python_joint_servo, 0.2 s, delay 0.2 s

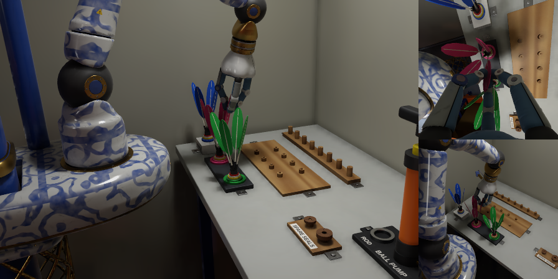R joints -16 17 -18 116 20 59 36, 415 52 174, -15 22 -97, 62 -74 -26, 1, tips 0 -9 148, 7 4 147, -7 4 147. Torso joints 533. Base. Camera -19 -911 475, 34 88 -35, 92 -38 -6
arm.servo_j([-0.273, 0.292, -0.322, 2.029, 0.357, 1.026, 0.624])
arm.gripper.move(0.001)
arm.move_thumb(0.000, -0.009, 0.148)
arm.move_index(0.007, 0.004, 0.147)
arm.move_middle(-0.007, 0.004, 0.147)
torso.move(0.533)
base.move(0.000, 0.000, 0.000)

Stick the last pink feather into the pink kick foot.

arm.servo_j([-0.272, 0.300, -0.320, 2.038, 0.363, 1.009, 0.618])
arm.gripper.move(0.000)
arm.move_thumb(0.000, -0.005, 0.145)
arm.move_index(0.003, 0.000, 0.145)
arm.move_middle(-0.004, 0.001, 0.145)
